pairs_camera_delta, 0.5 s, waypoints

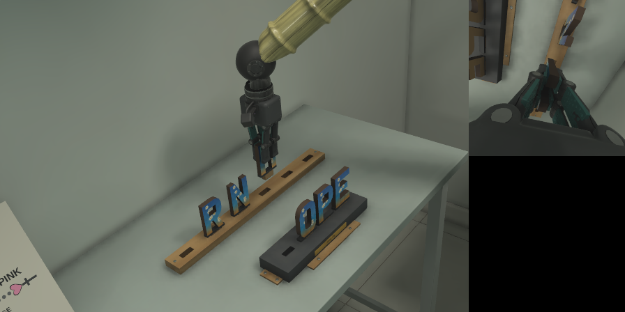R 73 -11 1302, 12 83 54, -73 -30 62, 11. Camera 1704, -12 -84 -54

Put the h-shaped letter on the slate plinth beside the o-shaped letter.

position x=+8 y=+102 z=-159 rotation rx=+0.0 ry=+0.1 rz=-0.2 grip=-11
